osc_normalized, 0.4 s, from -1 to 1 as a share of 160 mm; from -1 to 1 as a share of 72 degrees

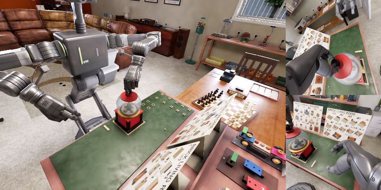R 414 -291 241, -4 54 -84, 100 9 0, 49, tips 15 15 125, 24 79 126, 6 79 126, -10 40 66, -22 39 59. L 473 -8 265, 0 0 -100, -42 91 1, 11, tips 18 -29 124, 16 -66 125, 6 -45 63, -10 -43 56, -22 -42 51. Base. Camera 918 -409 680, -53 61 -59, 72 69 7

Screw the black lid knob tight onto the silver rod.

[0.002, -0.001, -0.001, 0.000, 0.000, 0.000, -0.03, 0.000, 0.000, 0.000, 0.000, 0.000, 0.000, 0.000, 0.000, 0.000, 0.000, 0.000, 0.000, 0.000, 0.000, 0.000, 0.000, -0.008, -0.005, -0.005, 0.002, -0.376, 1.00, -0.008, -0.001, 0.006, 0.000, 0.000, 0.000, 0.000, 0.000, 0.000, 0.000, 0.000, 0.000, 0.000, 0.000, 0.000, 0.000, 0.000, 0.000]
